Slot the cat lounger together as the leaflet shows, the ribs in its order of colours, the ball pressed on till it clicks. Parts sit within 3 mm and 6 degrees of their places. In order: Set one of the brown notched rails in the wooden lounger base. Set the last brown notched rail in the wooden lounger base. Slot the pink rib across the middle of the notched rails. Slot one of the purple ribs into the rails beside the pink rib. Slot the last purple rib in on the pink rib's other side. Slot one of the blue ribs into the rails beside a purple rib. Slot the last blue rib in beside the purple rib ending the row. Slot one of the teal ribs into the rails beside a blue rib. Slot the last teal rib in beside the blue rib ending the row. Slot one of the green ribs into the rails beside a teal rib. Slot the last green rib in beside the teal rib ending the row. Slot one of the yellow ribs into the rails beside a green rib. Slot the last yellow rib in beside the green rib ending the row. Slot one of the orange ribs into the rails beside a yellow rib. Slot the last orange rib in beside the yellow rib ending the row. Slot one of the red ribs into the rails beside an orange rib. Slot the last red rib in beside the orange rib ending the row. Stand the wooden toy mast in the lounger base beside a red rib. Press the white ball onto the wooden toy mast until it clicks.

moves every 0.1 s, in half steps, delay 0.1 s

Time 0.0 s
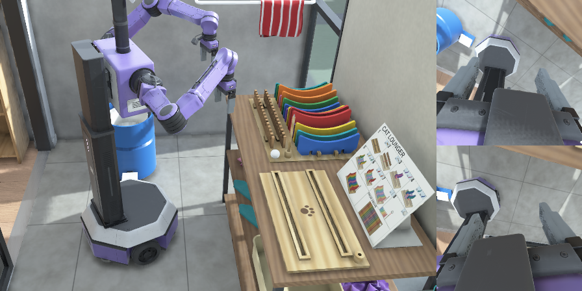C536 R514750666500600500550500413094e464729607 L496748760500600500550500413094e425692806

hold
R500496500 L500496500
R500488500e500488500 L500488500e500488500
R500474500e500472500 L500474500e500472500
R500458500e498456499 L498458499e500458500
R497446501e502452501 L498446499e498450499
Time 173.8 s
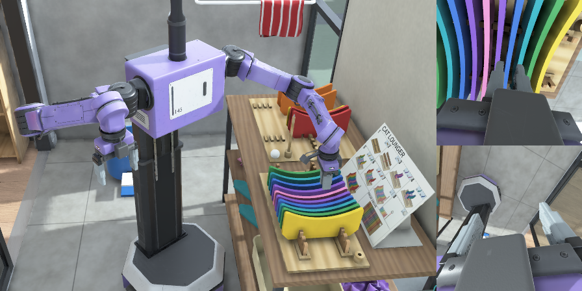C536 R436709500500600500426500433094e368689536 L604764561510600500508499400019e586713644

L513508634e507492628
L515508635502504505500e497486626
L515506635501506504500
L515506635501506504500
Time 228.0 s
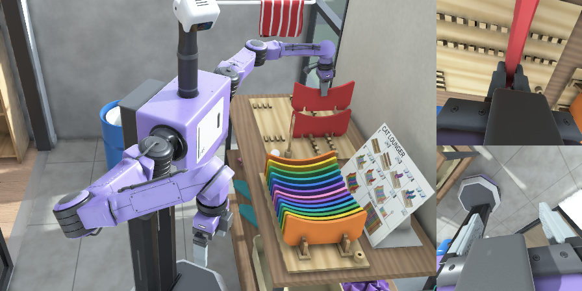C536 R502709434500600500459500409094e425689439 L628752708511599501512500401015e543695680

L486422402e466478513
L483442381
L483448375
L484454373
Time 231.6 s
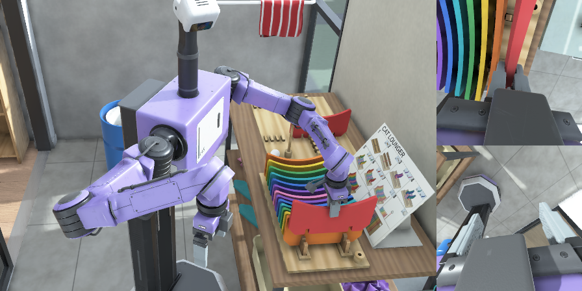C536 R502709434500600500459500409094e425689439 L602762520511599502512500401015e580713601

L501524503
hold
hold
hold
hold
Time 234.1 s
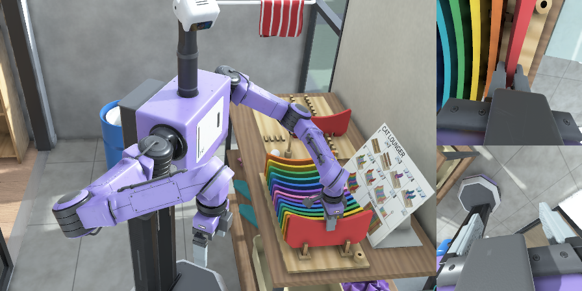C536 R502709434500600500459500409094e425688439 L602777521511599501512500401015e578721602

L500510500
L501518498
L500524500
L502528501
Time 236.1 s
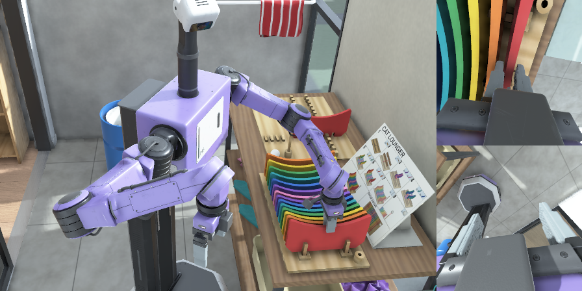C536 R502709434500600500459500409094e425689439 L602776521511599501512500401020e578722602

L500404540e520458539
L502432577501500503500e518470574
L504464608e510486603
L505490623e499498616
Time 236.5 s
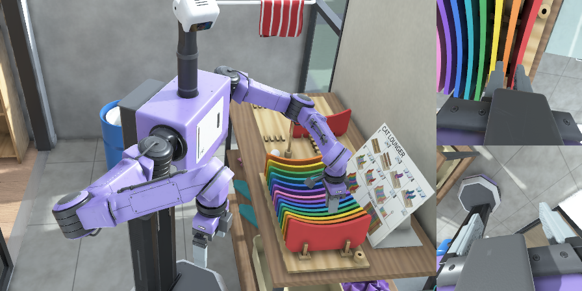C536 R502710434500600500459500409094e425689439 L603761529511599501512500401020e581715609

L503504628501500503500e488500621
L502510630501500504500e480498622
L502508630e470498619
L502510630
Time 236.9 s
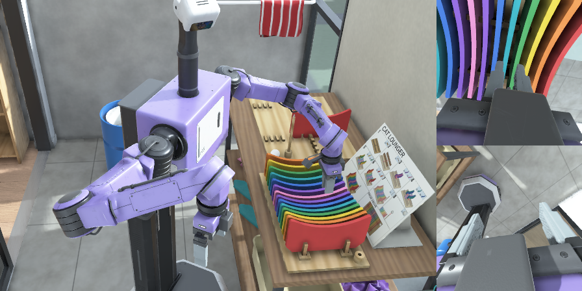C536 R502709434500600500459500409094e425688439 L603761552509600500512499401020e580714630

L502508630501500503500
L504510631501500504500e448480609
L502510630e443474601
L503510628e436470596
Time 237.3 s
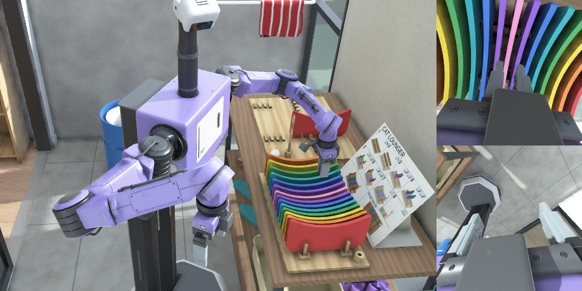C536 R502709434500600500459500409094e425689439 L604762575508600500512499401020e572712651

L503506628501500503500e432460588
L503508628e425456584
L503508628501500503500
L503508628501500503500
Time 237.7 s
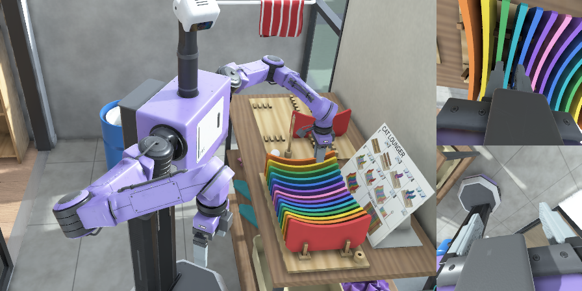C536 R502709434500600500459500409094e425689439 L605763598506600500512499401020e559705668

L503506628
L503506627501500504500
L503506627
L503508627
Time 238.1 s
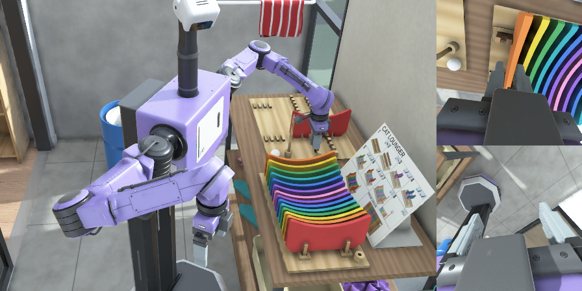C536 R502709434500600500459500409094e425688439 L605765622505600500512500401020e546695679

L503508628
L503508628501500503500
L503506628
L503506627e466474507
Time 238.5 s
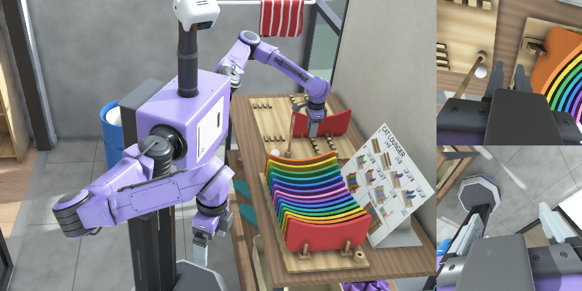C536 R502709434500600500459500409094e425688439 L606766645503600500512500401020e535687683

L503506627499500502500e468478506
L503508627e480486503
L503510627499500502500e484494503
L503512627501500503500
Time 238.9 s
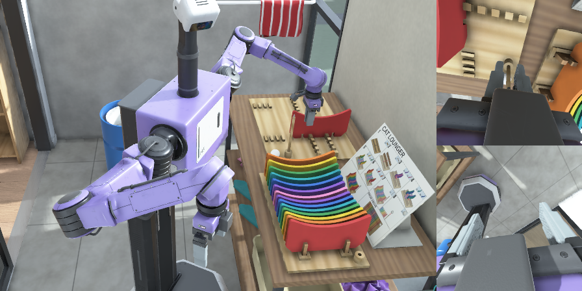C536 R502709434500600500459500409094e425689439 L606768668502600500512499401020e529683685

L503516627501500503500
L504518620501500503500
L501518603
L502516577
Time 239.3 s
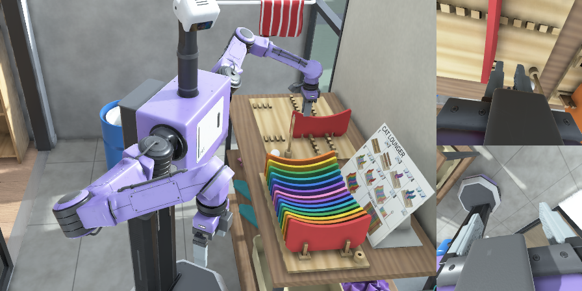C536 R502709434500600500459500409094e425689439 L607770691500600500512499401020e529684685

L501508545
hold
hold
L501500498
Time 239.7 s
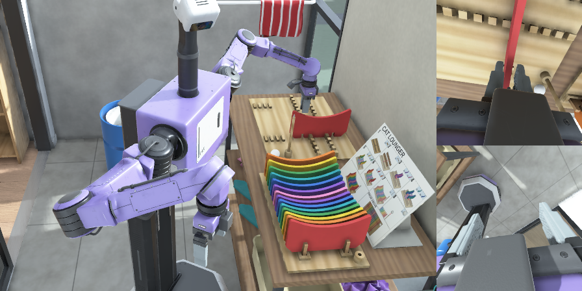C536 R502709434500600500459500409094e425689439 L607772699500600500512500401020e530686685

hold
L503502499
L508506501
L519510500
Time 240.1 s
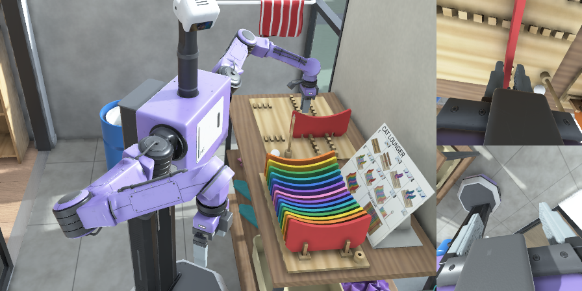C536 R502709434500600500459500409094e425689439 L608772699500600500512500401020e530686685

L532518501
L545524504
L564536506
L575544510502498501500
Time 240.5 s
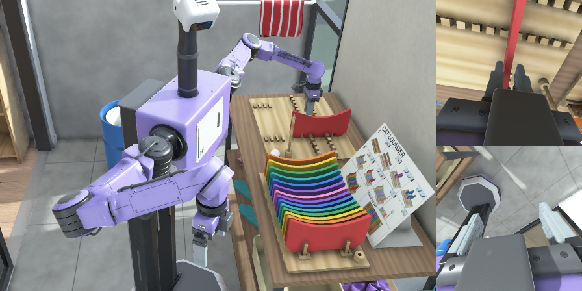C536 R502709434500600500459500409094e425689439 L614776699500600500512500401020e536690683

L573548509
L563546508
L547542504
L531536503
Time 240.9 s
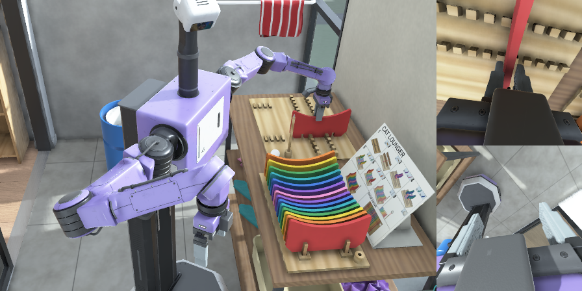C536 R502709434500600500459500409094e425689439 L626784701499600500512500401020e550700676

L516522502
L506510502
hold
hold
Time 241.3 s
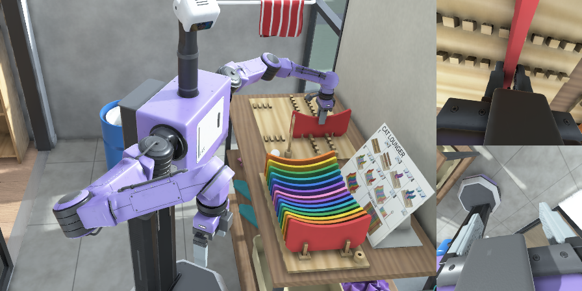C536 R502709434500600500459500409094e425689439 L629788701500600501512501401020e556705672

hold
L500500500500500500486
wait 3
L500496500
L500472500
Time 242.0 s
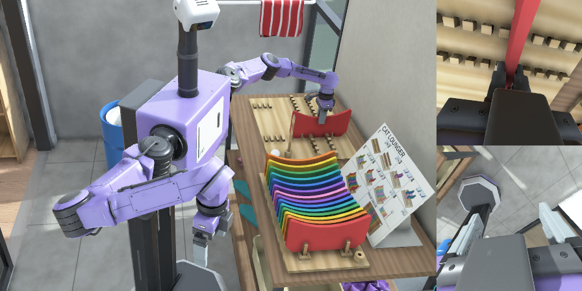C536 R502709434500600500459500409094e425689439 L629788701500600501512501401016e556705672

L500442500
L497408497
L493388489
L486380474
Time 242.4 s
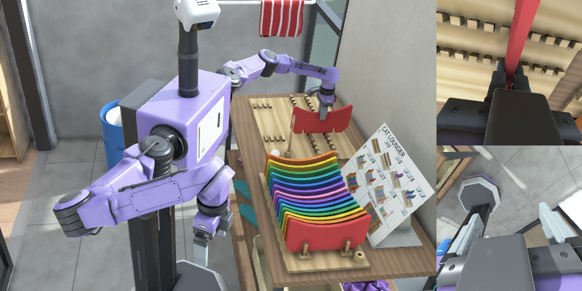C536 R502709434500600500459500409094e425689439 L629780701500600501512501401016e553701674

L479382458
L473388444
L470392436
L466396430e456472516
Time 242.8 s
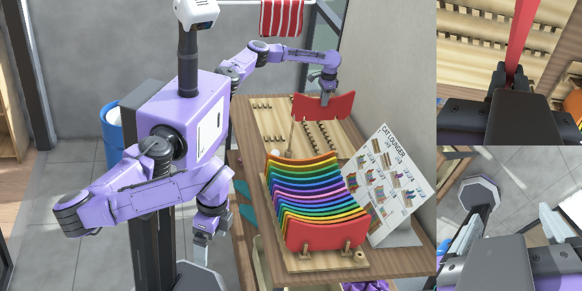C536 R502709434500600500459500409094e425689439 L626758694500600501512501401016e544694680

L463398425e461472514
L461406420
L459414413
L455424405
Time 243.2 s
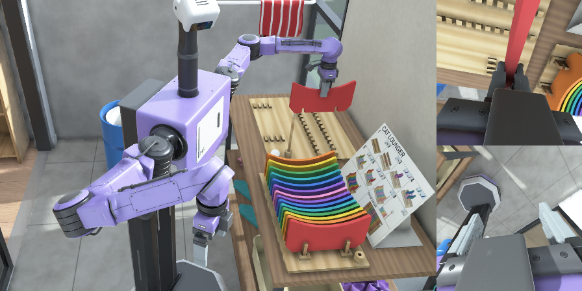C536 R502709434500600500459500409094e425689439 L620740681500600501513501401016e536689683

L451438400
L449468393497502501500
L448502390
L449538393
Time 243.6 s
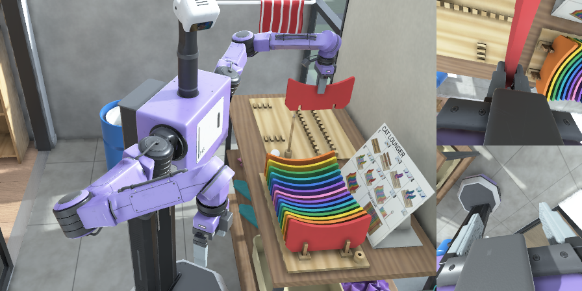C536 R502709434500600500459500409094e425689439 L611728664501600501512501401016e531687685

L451562400
L455578405
L458586410
L458592415
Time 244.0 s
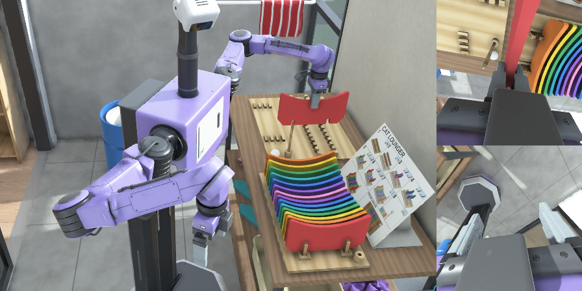C536 R502709434500600500459500409094e425689439 L602737646500600501512501401015e528686685

L461594418
L462596423
L465592426
L469580438
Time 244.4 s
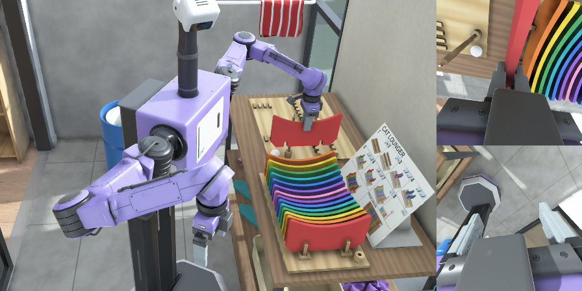C536 R502709434500600500459500409094e425689439 L595754631500600501512501401015e532688684

L477560451
L484534473
L491514488
hold
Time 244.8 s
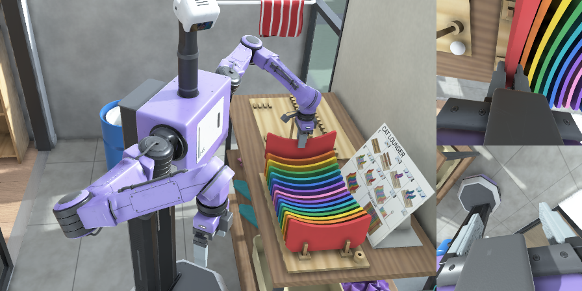C536 R502709434500600500459500409094e425689439 L591767621500600500512500401015e537691683

hold
hold
L502506501
L502516501
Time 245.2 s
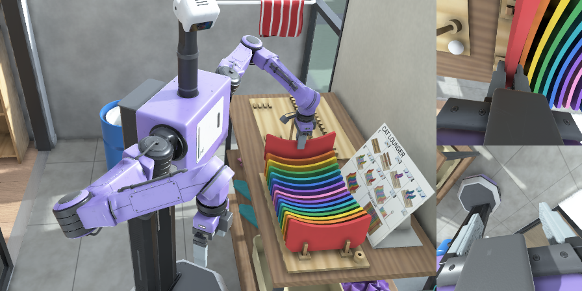C536 R502709434500600500459500409094e425689439 L590767621500600500512500401015e537691683

L500526500
L500530500
L499532502
L499532504
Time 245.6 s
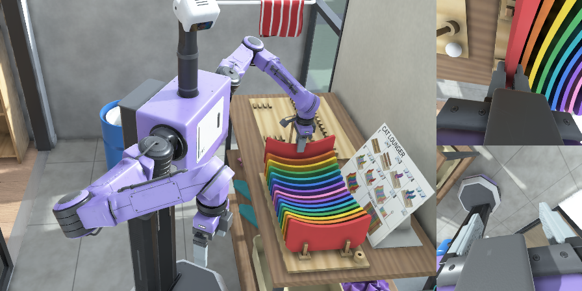C536 R502709434500600500459500409094e425689439 L591772621500600500512500401015e538692682

L499528502
L501520498
L501514496
L502508494
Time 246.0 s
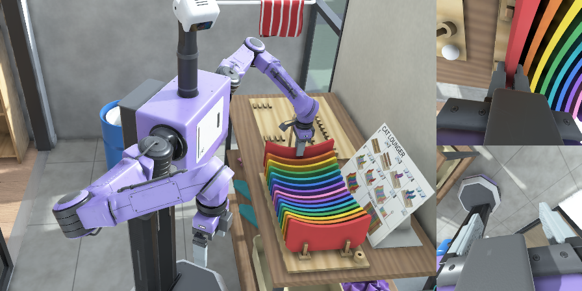C536 R502709434500600500459500409094e425689439 L591776621500600500512500401015e540693682

L501506496
L500504500
L499506504
L498506506
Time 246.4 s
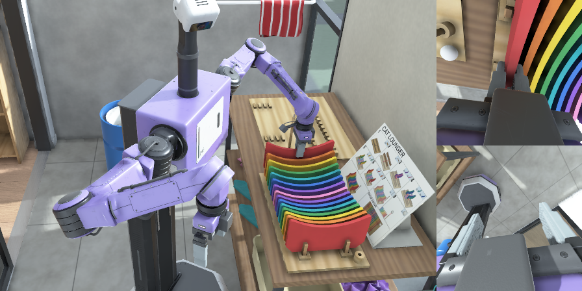C536 R502709434500600500459500409094e425689439 L591777621500600500512500401015e540694682

L499508504
L500510500
L501518498
L500524500
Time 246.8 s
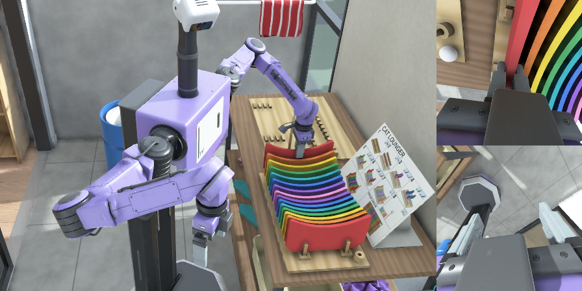C536 R502709434500600500459500409094e425689439 L591778621500600500512500401015e540694682

L500526500
L500524500
hold
L500504500
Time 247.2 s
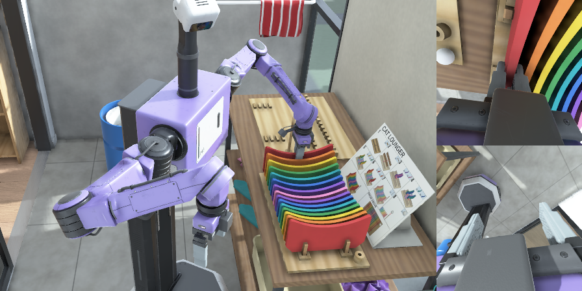C536 R502709434500600500459500409094e425689439 L591783621500600500512500401015e542695681

hold
hold
L500502500499500502510
L500502500499500502504
hold
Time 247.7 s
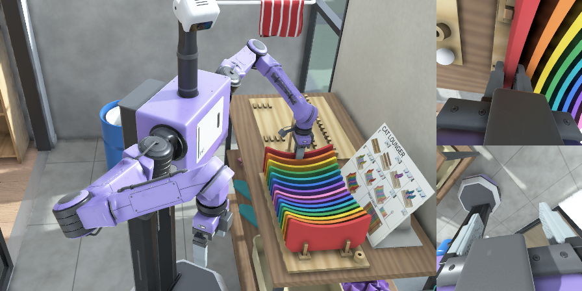C536 R502709434500600500459500409094e425689439 L591783621500600500512500401025e542695681

hold
L500484500
L500458500
L500426500
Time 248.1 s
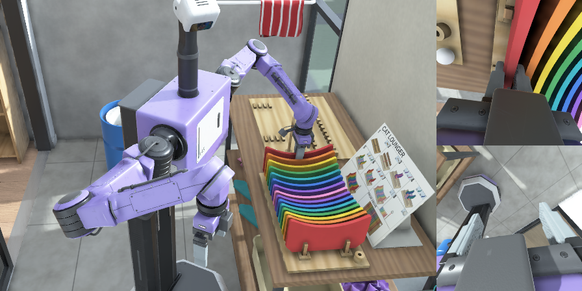C536 R502709434500600500459500409094e425689439 L591781621499600500512500401019e542695681

L499400502e471470509
L501396509499510497500e466468511
L503412520499522497500e461470514
L504438529498534495500e460480511
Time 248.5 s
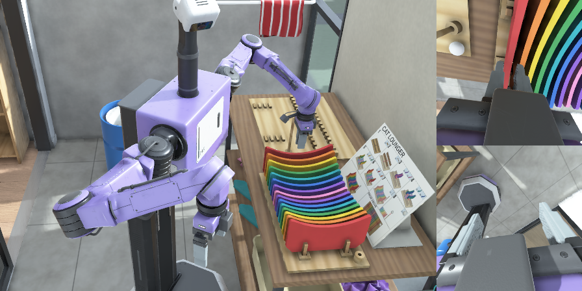C536 R502709434500600500459500409094e425689439 L591765622501600499508499400019e537690683

L506464536496540494500
L505480538496544494500
L505486538496544494500
L504486536496542494510
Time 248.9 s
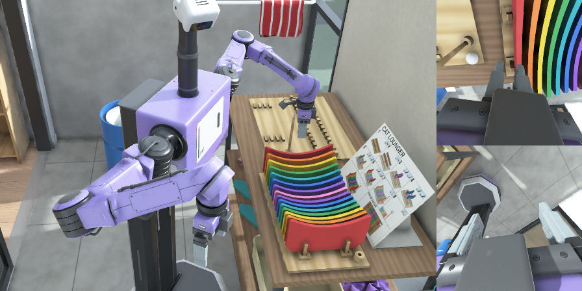C536 R502709434500600500459500409094e425689439 L592758628504600496483497401019e529687685

L504486536496542494500
L504486537496542494500
L503486539496542494500
L500488536494542494500
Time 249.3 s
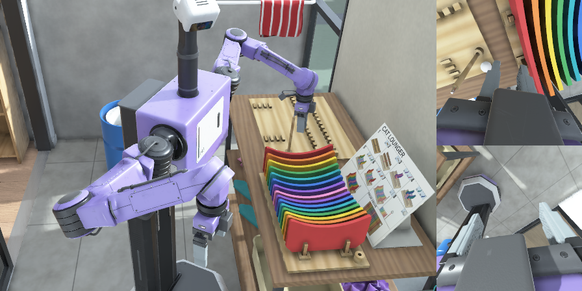C536 R502709434500600500459500409094e425689439 L593755635506600492458495410029e522686686

L498486535494544494500
L498486535496544494500
L497486537496544494500
L498488535496542494500
